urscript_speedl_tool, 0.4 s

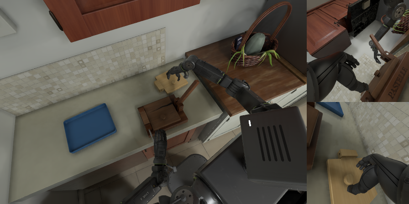R 87 837 660, 0 100 0, -94 0 34, 56, tips 12 5 104, 18 73 106, 3 74 105, -10 74 102, -23 75 91. L -7 781 231, -9 52 85, -18 83 -53, 56, tips 12 -5 105, 17 -73 106, 3 -74 106, -11 -74 103, -23 -76 91. Base. Camera 862, -6 87 49, 100 7 0

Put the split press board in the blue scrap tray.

speedl(in_tool([-0.001, 0.000, 0.001, 0.00, 0.00, 0.00]), a=5) # right
rq_move(77) # right
set_thumb([0.000, 0.000, 0.000]) # right
set_index([0.000, 0.000, 0.000]) # right
set_middle([0.000, 0.000, 0.000]) # right
set_ring([0.000, 0.000, 0.000]) # right
set_little([0.000, 0.000, 0.000]) # right
speedl(in_tool([0.007, -0.047, 0.078, -0.39, 0.15, -0.50]), a=5) # left
rq_move(76) # left
set_thumb([0.000, 0.000, 0.000]) # left
set_index([0.000, 0.000, 0.000]) # left
set_middle([0.000, 0.000, 0.000]) # left
set_ring([0.000, 0.000, 0.000]) # left
set_little([0.000, 0.000, 0.000]) # left
set_base([0.000, 0.000, 0.000])
